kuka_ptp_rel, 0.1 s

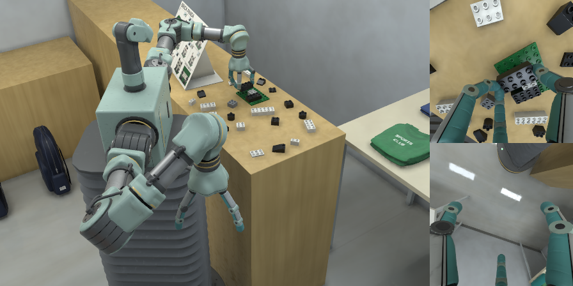R joints 170 80 -131 117 -135 164 118, 277 -441 1246, 0 0 -100, 89 46 0, 142, tips 0 -82 147, 71 41 147, -71 41 147. L joints 67 94 -73 99 -120 101 7, 328 587 1002, 1 0 -100, 84 55 0, 40, tips 0 66 146, 5 -7 144, -5 -7 144. Torso joints 435. Base. Camera 371 -1242 2048, -7 80 -59, 100 5 -5

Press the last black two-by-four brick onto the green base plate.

L: PTP_REL {A1 -0.51, A2 -0.28, A3 -0.52, A4 -0.36, A5 0.40, A6 -1.35, A7 0.49}
L: GRIP(36.1)
